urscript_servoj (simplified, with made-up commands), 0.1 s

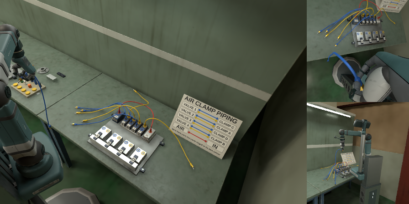R joints -70 -5 96 97 105, 151 341 504, -53 24 -81, 63 -53 -57, 0, tips 18 35 105, 19 56 108, 6 45 63. Torso joints 700. Base. Camera 164 -644 1156, 48 53 -70, 79 -60 9
servoj([-1.2295, -0.0940, 1.6714, 1.7001, 1.8318])
rq_move(255)
set_thumb([0.018, 0.035, 0.105])
set_index([0.019, 0.056, 0.108])
set_middle([0.006, 0.045, 0.063])
set_torso([0.700])
set_base([0.000, 0.000, 0.0000])

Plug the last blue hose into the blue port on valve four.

servoj([-1.2279, -0.0962, 1.6274, 1.7200, 1.8162])
set_thumb([0.020, 0.054, 0.094])
set_index([0.023, 0.036, 0.094])
set_base([0.000, 0.000, 0.0003])
